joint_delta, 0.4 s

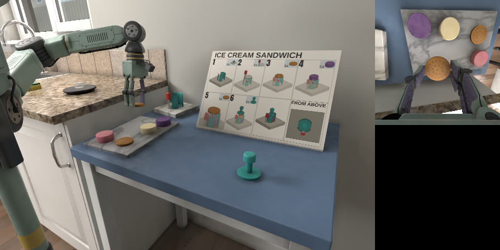R joints -24 107 79 104 62 101 30, 593 -226 105, -15 6 -99, -90 41 16, 57. Torso joints 566. Base. Camera -221 -557 338, 92 16 -37, 15 -99 -5

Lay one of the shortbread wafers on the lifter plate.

R617499565176395561349499 B500500500
